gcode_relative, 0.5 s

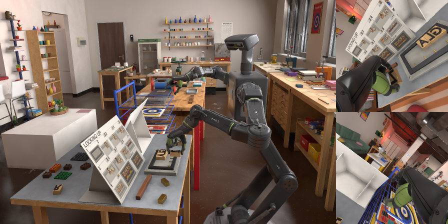R 471 -226 319, 50 7 -86, 86 5 50, 37, tips 15 11 124, 15 82 126, 6 44 74, -10 40 66, -22 40 59. L 410 367 130, 3 17 -98, -100 4 -2, 29, tips 15 -16 124, 16 -76 125, 6 -44 63, -10 -42 56, -22 -42 51. Base. Camera 333 1561 657, 9 -96 -26, -100 -8 -2

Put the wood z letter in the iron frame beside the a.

T1 G91 G1 X0.0 Y0.0 Z0.0 A0.0 B0.0 C0.0 S36.8
T2 G91 G1 X1.9 Y-9.7 Z-0.5 A0.0 B0.1 C-1.7 S13.6
